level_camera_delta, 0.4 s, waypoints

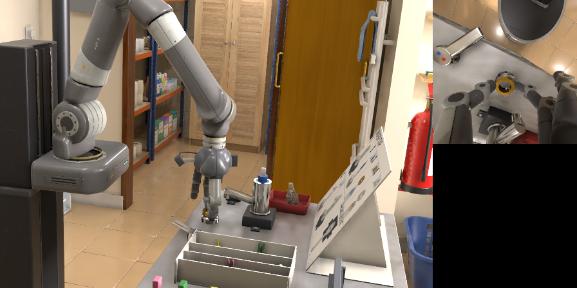R 17 567 1386, 0 100 0, -17 0 99, 35, tips 0 -30 175, 30 104 172, 0 28 178, -30 104 172. Camera 604, 2 27 96, 100 -6 0

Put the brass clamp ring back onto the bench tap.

R500446500500500500485t500517494i500492504m500472489r500491504
